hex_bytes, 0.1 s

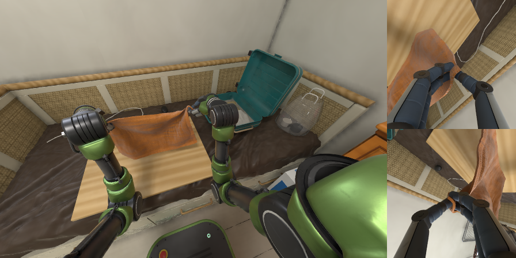R -5 382 503, -58 61 54, -37 39 -84, 0, tips 0 -4 144, 12 4 146, -12 7 147. L -365 381 387, -20 81 55, -69 -51 51, 0, tips 0 8 145, 12 -4 146, -12 -6 148. Base. Head -18 46. Camera 722, 0 72 69, 100 0 0

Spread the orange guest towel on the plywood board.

800800800800800800FFF800800800800800800800800800800800800800800800FFF800800800800800800800800800800800800800800
